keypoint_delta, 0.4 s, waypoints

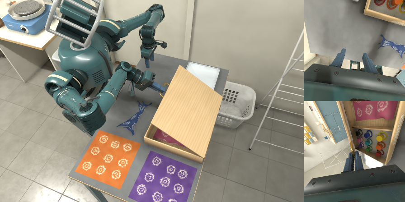R 8 845 715, 81 57 -11, -54 81 23, 6. L -55 907 975, -1 100 1, -38 1 -92, 52. Base. Camera 1091, -4 79 61, 100 5 0

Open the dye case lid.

R540448483506487495504496496 L500500500 B500500500
